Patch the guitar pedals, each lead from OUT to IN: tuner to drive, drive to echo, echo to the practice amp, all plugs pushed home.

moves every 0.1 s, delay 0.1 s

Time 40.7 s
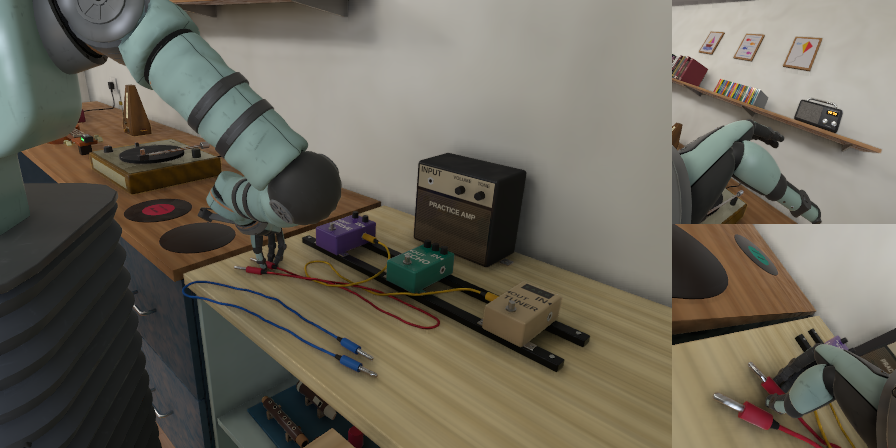C523 R465618475500600501554499584013t513525605i518550607m503550605e489551394 L356518526598514513506541409081t513510603i518411604m503411605e269549450

Rt501518494i499490495m500493498
Rt501517494i499488495m501493497
hold
Rm501493497
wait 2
R500493498
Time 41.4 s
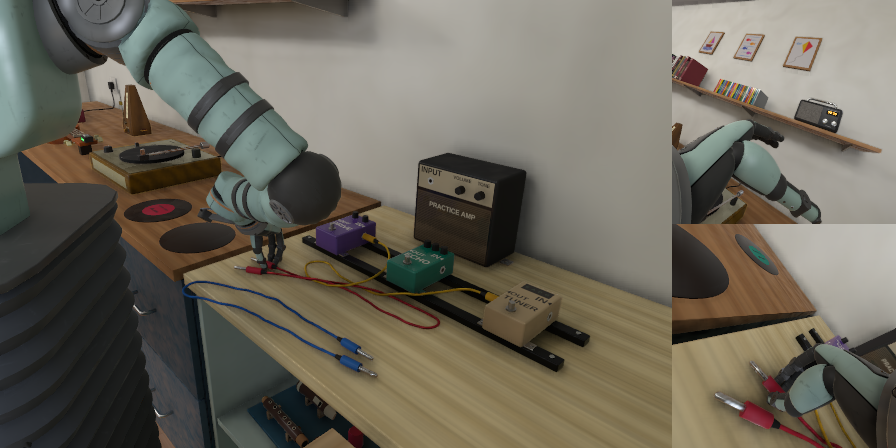C523 R465618475500600500554499584009t513528604i517549605m504549605e489551394 L356518526598514513506541409081t513510603i518411604m503411605e269549450

R500483498e505494499
R500471499500495500500
R499465499500491500500
R499470499500489500500
R498478500500487500500e519472508
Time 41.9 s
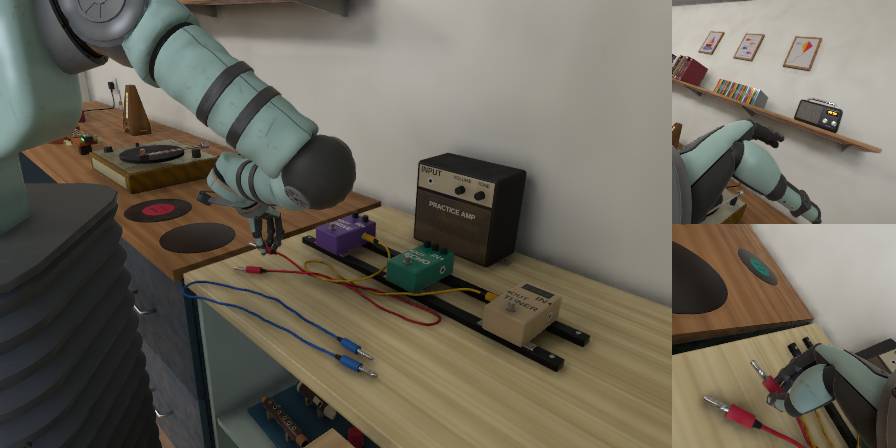C523 R465608474500600500548500588009t513528604i517549605m504549605e495545394 L356518526598514513506541409081t513510603i518411604m503411605e269549450

R496483501501485500500e535442541
R499490501500479500500e538419565
R504496499499472500500e522425554
R504498499499465501500e508444534
R501498498499459501500e502457523
